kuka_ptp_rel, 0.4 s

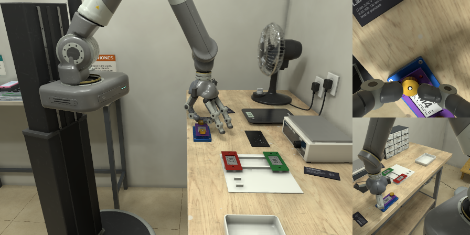R joints -24 29 5 123 -13 32 41, 448 205 40, -1 0 -100, 95 -31 -1, 17, tips 0 -22 158, 30 110 167, 0 18 160, -30 110 168. Torso joints 822. Camera 705 -758 459, -33 87 -38, 94 35 -1

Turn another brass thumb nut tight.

PTP_REL {A1 -10.19, A2 0.05, A3 -11.64, A4 0.32, A5 12.54, A6 -0.11, A7 35.23}
GRIP(2.2)
